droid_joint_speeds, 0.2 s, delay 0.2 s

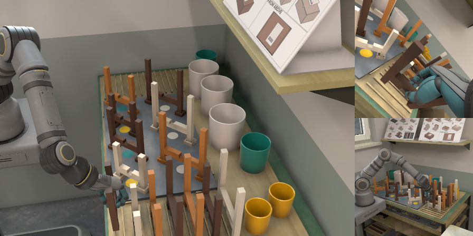R joints 36 39 -31 97 72 52 -107, 381 -366 138, 0 0 -100, 100 -2 0, 12, tips 13 27 104, 19 51 105, 6 51 105. Torso joints 589. Base. Camera 412 -1085 929, 16 79 -59, 98 -20 -1

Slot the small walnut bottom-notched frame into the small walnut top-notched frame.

[-0.81, -0.75, -0.21, 0.44, -0.66, -0.53, 1.09, 1.00, 0.000, 0.000, 0.000, 0.000, 0.000, 0.000, 0.000, 0.000, 0.000, 0.000, 0.000, 0.000, 0.00]
